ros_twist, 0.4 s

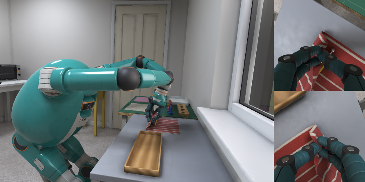R 497 20 53, -27 0 -96, -85 47 24, 0, tips 0 -7 146, 12 4 148, -12 5 147. L 496 201 52, -28 0 -96, 84 47 -25, 0, tips 0 6 146, 12 -5 147, -12 -6 147. Base. Camera 581 -887 335, -18 97 -14, 98 19 5

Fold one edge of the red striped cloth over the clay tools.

right_twist: {linear: {x: 0.000, y: 0.000, z: 0.000}, angular: {x: 0.00, y: 0.00, z: 0.00}}
right_gripper: {position: 0.000}
right_thumb: {thumb_x: 0.000, thumb_y: 0.000, thumb_z: 0.000}
right_index: {index_x: 0.000, index_y: 0.000, index_z: 0.000}
right_middle: {middle_x: 0.000, middle_y: 0.000, middle_z: 0.000}
left_twist: {linear: {x: 0.000, y: 0.000, z: 0.000}, angular: {x: 0.00, y: 0.00, z: 0.00}}
left_gripper: {position: 0.000}
left_thumb: {thumb_x: 0.000, thumb_y: 0.000, thumb_z: 0.000}
left_index: {index_x: 0.000, index_y: 0.000, index_z: 0.000}
left_middle: {middle_x: 0.000, middle_y: 0.000, middle_z: 0.000}
cmd_vel: {linear: {x: 0.000, y: 0.000}, angular: {z: 0.000}}
